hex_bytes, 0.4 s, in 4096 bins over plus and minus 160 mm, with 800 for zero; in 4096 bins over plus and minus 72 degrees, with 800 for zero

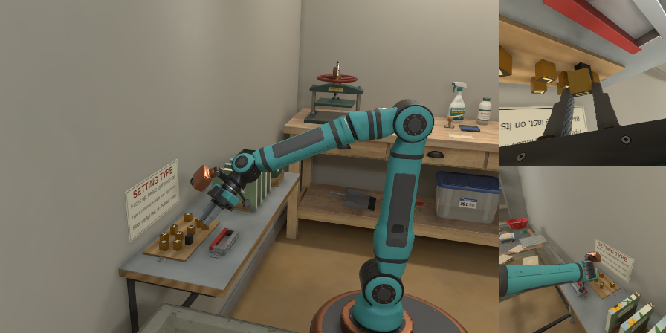R -145 659 1356, -61 69 -39, 54 0 -84, 24. Base. Camera 738, 0 33 94, 100 -1 0

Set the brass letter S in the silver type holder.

80BAF28565D08055F7FFF800800800
